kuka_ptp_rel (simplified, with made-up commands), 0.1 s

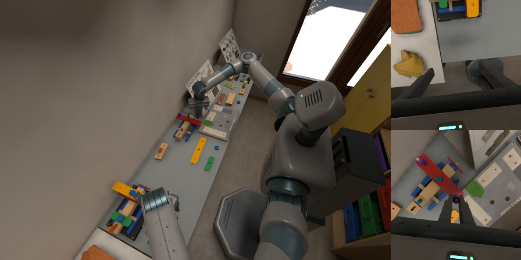R joints 99 53 -109 109 -96 80 -68, 590 -343 143, 7 -11 -99, -83 -56 0, 17. L joints -20 121 22 128 113 -72 45, 430 393 298, 0 0 -100, 0 -100 0, 128. Torso joints 686. Base. Camera 273 511 1052, 24 -60 -76, -93 -36 0

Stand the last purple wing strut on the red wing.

R: PTP_REL {A1 -0.71, A2 -0.10, A3 -0.16, A4 -0.14, A5 -0.61, A6 -0.56, A7 0.16}
R: GRIP(0.0)
